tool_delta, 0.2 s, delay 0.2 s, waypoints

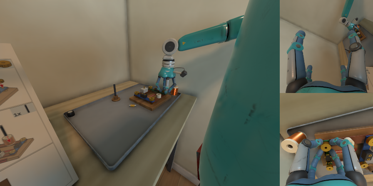R 138 194 476, 0 100 1, -99 0 11, 28, tips 0 -21 123, 20 0 123, 0 20 122, -21 0 123. L -193 -173 86, 38 7 92, 88 29 -38, 126, tips 0 73 123, 73 0 123, 0 -73 123, -73 0 123. Base. Head -51 24. Camera 251, 0 41 91, 100 0 0

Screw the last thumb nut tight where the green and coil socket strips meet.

R500501491500500432503t500500500i501500500m500501500r499500500 L500500500 B500500500 E501500
